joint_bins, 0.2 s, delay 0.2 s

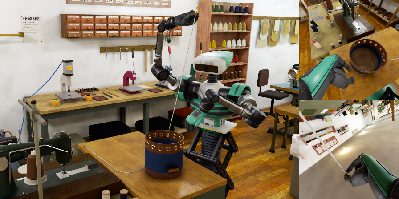R joints 119 7 -29 55 133 -58 -136, 388 65 1724, 39 79 47, -86 49 -11, 0, tips 16 36 124, 17 55 125, 7 45 63, -10 42 56, -22 42 51. L joints 82 42 -51 79 90 -94 27, 537 169 1140, -43 -30 -85, -89 33 33, 8, tips 15 -30 125, 15 -64 126, 7 -43 74, -10 -40 66, -22 -39 60. Torso joints 297. Base. Camera 1899 1003 1708, -75 -61 -25, -64 77 2

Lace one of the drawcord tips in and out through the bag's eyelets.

129 128 128 127 128 128 128 0 128 128 128 128 128 128 128 128 128 128 128 128 128 128 128 128 129 128 129 128 128 128 22 128 128 128 128 128 128 128 128 128 128 128 128 128 128 128 128 128 128 128
